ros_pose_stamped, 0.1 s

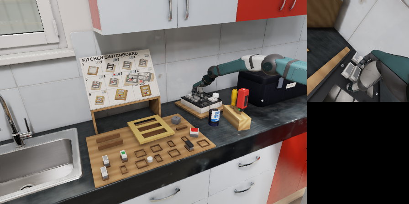R 214 -780 78, 3 -1 -100, 14 -99 1, 40, tips 15 8 125, 15 82 125, 6 43 74. Base. Camera 953 291 652, -33 -85 -42, -92 38 -6
pose: {position: {x: 0.2137, y: -0.7795, z: 0.0783}, orientation: {x: 0.998, y: 0.069, z: 0.014, w: 0.004}}
gripper: {position: 0.0400}
thumb: {thumb_x: 0.0149, thumb_y: 0.0076, thumb_z: 0.1247}
index: {index_x: 0.0146, index_y: 0.0816, index_z: 0.1251}
middle: {middle_x: 0.0064, middle_y: 0.0435, middle_z: 0.0742}
base: {forward: 0.0000, left: 0.0000, turn_left: 0.000}

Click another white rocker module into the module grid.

pose: {position: {x: 0.2128, y: -0.7745, z: 0.0976}, orientation: {x: 0.998, y: 0.069, z: 0.013, w: -0.005}}
gripper: {position: 0.0371}
thumb: {thumb_x: 0.0150, thumb_y: 0.0112, thumb_z: 0.1247}
index: {index_x: 0.0146, index_y: 0.0821, index_z: 0.1251}
middle: {middle_x: 0.0064, middle_y: 0.0434, middle_z: 0.0741}
base: {forward: -0.0002, left: 0.0000, turn_left: 0.000}
